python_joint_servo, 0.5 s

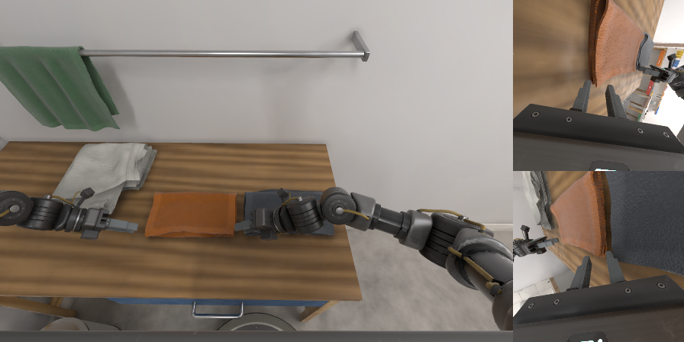R joints 40 26 -74 104 -36 -20 126, 416 40 870, 12 77 -63, 13 -64 -76, 28. L joints 40 69 -74 89 -39 33 101, 417 370 869, 11 -77 -62, -14 -63 76, 28. Torso joints 830. Base. Head 0 52. Camera 125 0 1519, 61 0 -79, 0 -100 0
right.servo_j([0.704, 0.462, -1.300, 1.812, -0.637, -0.353, 2.192])
right.gripper.move(0.028)
left.servo_j([0.702, 1.202, -1.284, 1.549, -0.685, 0.571, 1.764])
left.gripper.move(0.028)
torso.move(0.830)
base.move(0.000, 0.000, 0.000)
head.move(0.001, 0.909)

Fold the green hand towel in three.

right.servo_j([0.751, 0.507, -1.276, 1.943, -0.691, -0.436, 2.249])
left.servo_j([0.708, 1.293, -1.236, 1.655, -0.664, 0.543, 1.783])
